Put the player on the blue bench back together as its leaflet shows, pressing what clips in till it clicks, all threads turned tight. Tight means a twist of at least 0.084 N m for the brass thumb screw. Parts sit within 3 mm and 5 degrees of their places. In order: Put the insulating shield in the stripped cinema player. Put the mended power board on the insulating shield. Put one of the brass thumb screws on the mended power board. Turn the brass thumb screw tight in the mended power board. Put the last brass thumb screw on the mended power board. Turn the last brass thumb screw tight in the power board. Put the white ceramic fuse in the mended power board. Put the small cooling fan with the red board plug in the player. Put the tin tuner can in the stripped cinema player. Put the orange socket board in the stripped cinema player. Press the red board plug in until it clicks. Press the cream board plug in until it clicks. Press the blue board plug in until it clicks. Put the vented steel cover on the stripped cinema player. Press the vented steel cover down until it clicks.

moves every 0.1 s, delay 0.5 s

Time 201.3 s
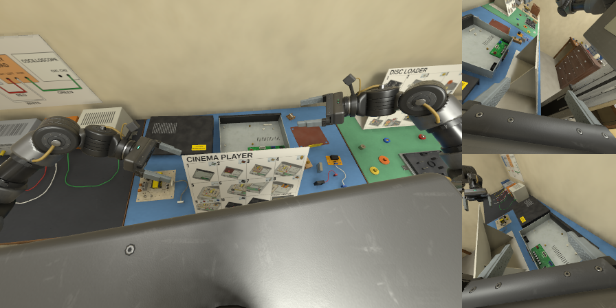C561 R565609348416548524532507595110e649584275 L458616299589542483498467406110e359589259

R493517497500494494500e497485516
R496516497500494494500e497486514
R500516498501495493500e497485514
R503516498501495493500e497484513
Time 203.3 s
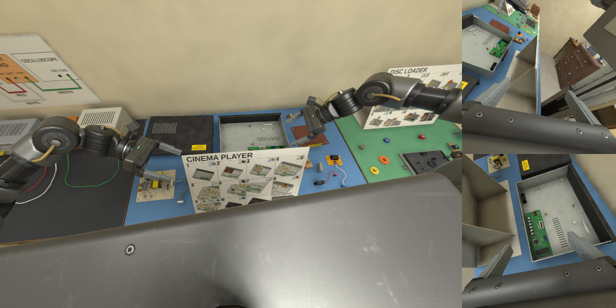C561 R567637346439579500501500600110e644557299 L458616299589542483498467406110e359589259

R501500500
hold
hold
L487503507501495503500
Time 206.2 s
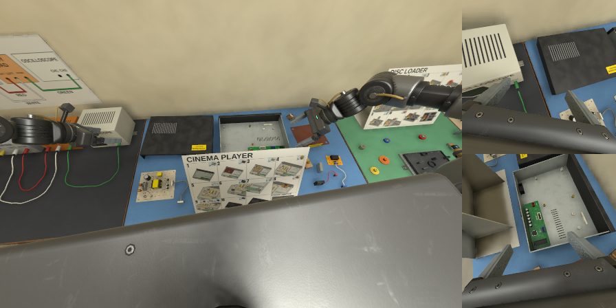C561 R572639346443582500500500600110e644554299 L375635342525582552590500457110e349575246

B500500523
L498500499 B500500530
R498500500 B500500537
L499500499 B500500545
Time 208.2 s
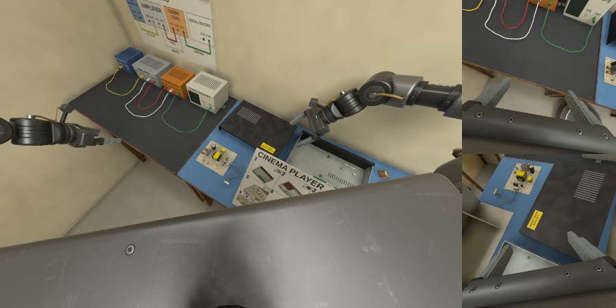C561 R571639346442582500500500600110e644554300 L375634342525582552590500457110e348575245

B500500570
B500500563
B500500558
R501500499 L501499501 B500500552
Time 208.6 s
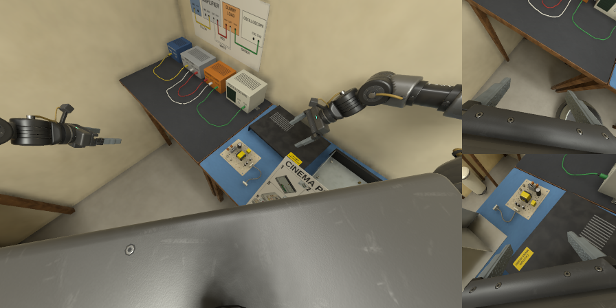C561 R571639346443582500500500600110e644554300 L375635342525582552590500457110e349575245

B500500546
B500500540
B500500532
L501500500 B500500524
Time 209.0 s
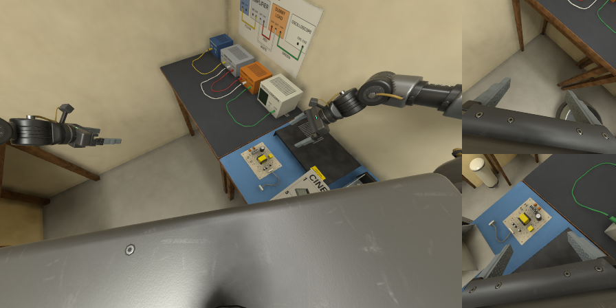C561 R571639346443582500500500600110e642554303 L375635342525582552590500457110e348575242

R501500500 B500500517
R502500499 L502500501 B500500509
B498500503
B490500499
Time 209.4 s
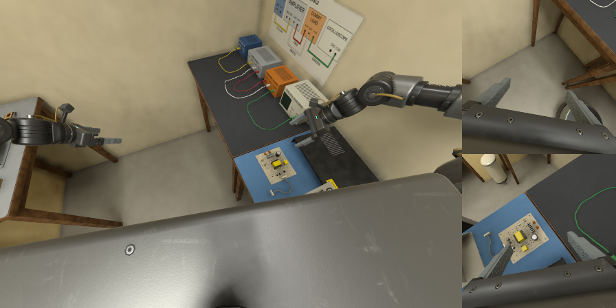C561 R571639346443582500500500600110e644554300 L375634342525582552590500457110e349575245

B478500499
B466500498
B455500498
B447500498
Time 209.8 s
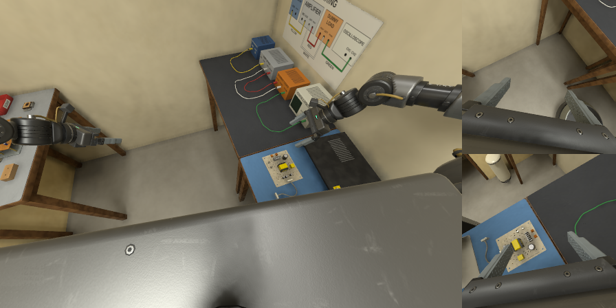C561 R572639346443582500500500600110e644554300 L375635342525582552590500457110e349575246

B440500498
B437500498
B437500497
B438500497
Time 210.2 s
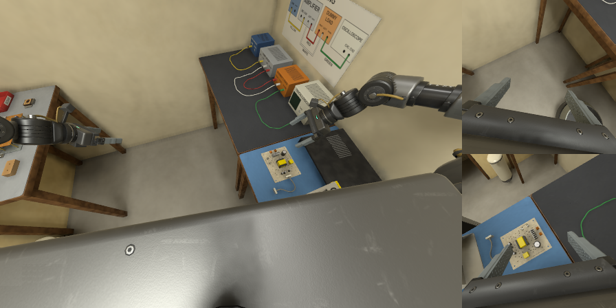C561 R572640345443582499500501600110e644554298 L375635342525582551590500457110e349575244

B441500498
B448500498
B457500498
B467500499
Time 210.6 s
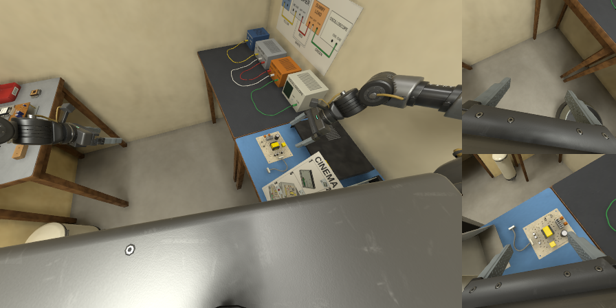C561 R572639346443582500500500600110e644554299 L375635342525582552590500457110e349575246

B479500500
B492500499
B499500496
B501500489
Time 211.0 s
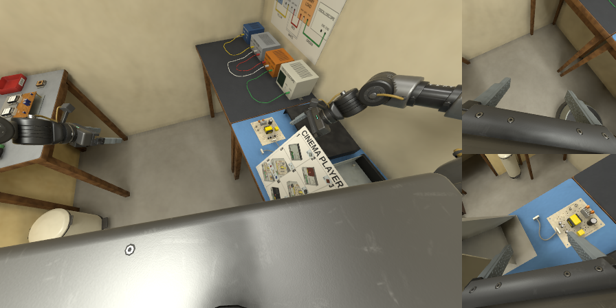C561 R572639346442582500500500600110e644555300 L375634343525582552590500457110e349575247

B501500479
L502498499 B500500470
R503499498 L502498499 B500500462
B500500454
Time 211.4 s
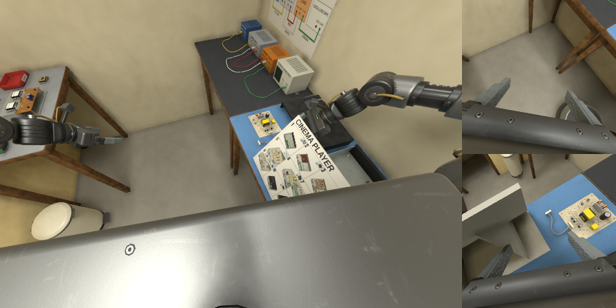C561 R572639347442582500500500600110e644555301 L375634343525582552590500457110e348575247

R501501500500501500500 L501500502 B500500448
B500500442
B500500435
R501499499 B500500430
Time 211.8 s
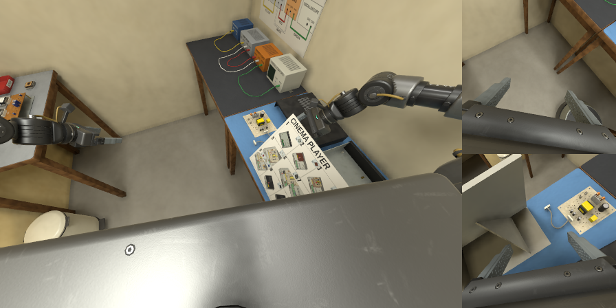C561 R572639346443582500500500600110e644554299 L375635342525582552590500457110e349575246

L501499499500501500500 B500500425
B500500422
B500500421
R500500500 L500500500 B500500419
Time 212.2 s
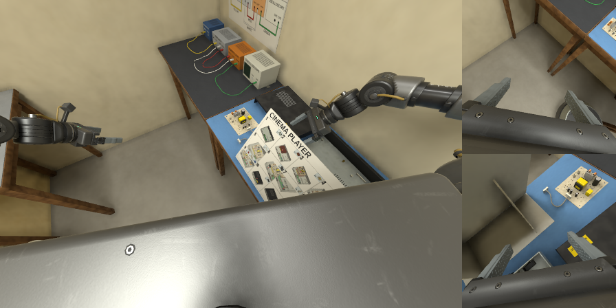C561 R572639346443582500501500600110e645554299 L376635343525582552590500457110e349575246

B500500418
B500500419
B500500421
B500500422
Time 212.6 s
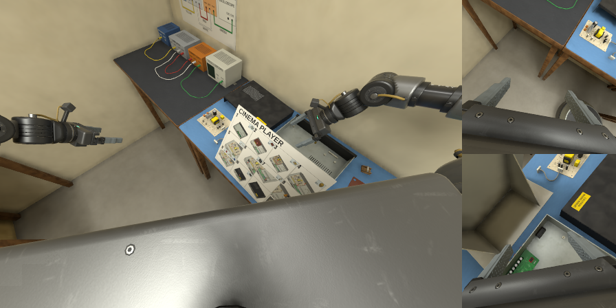C561 R572639346443582500501500600110e644554299 L375634343525582552590500456110e349575246

B500500425
B500500429
B500500434
B500500441
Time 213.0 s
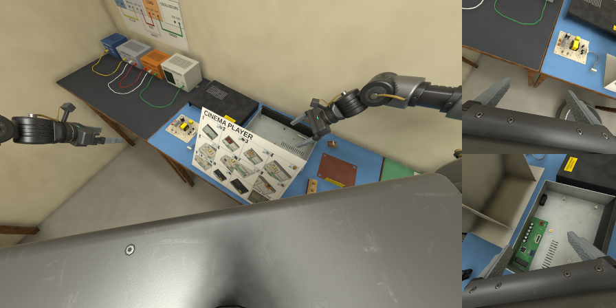C561 R572639346443582500501500600110e644554299 L376634343525582552590500456110e349575246

B500500447
L499500499 B500500453
R499500500 B500500460
R499500500 L499500499 B500500470
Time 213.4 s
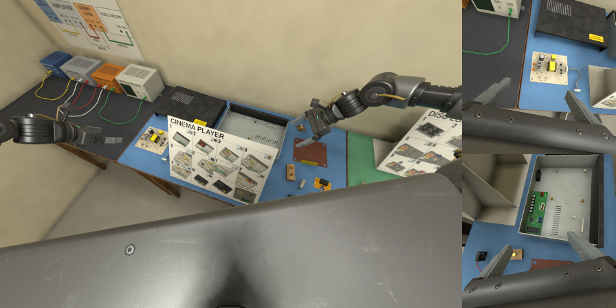C561 R572639346443582500501500600110e644554299 L376634343525582552590500456110e349575246

B500500478
R498499500 L498500499500499500500 B500500486
L498500499 B500500494
hold
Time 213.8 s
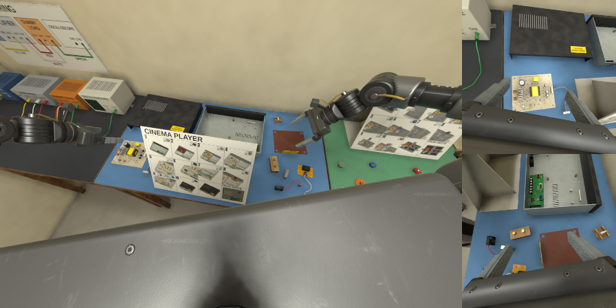C561 R572639346443582500501500600110e644554299 L376634343525582552590500456110e349575246

hold
hold
hold
R499511502500499500460
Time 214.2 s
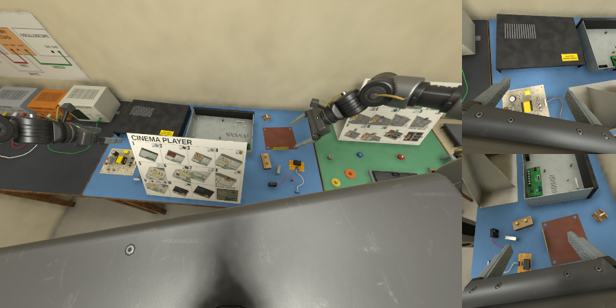C561 R572639346443582500501500600110e644554299 L375634342525582552590500456110e349575246

R497523503500499500460
R495533504500499500460
R494537506500498500460
R495535506500498500460
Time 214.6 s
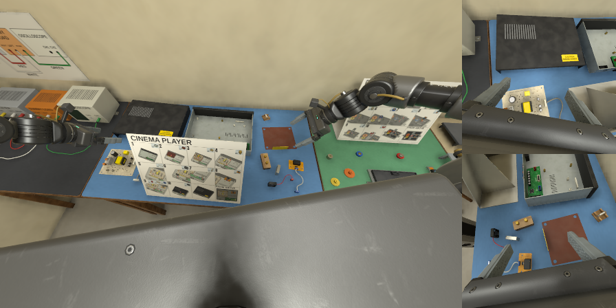C561 R572639346443582500501500600110e644554299 L375634342525582552590500457110e349575246

R496528504501499500460
R498516502
R500506500
hold
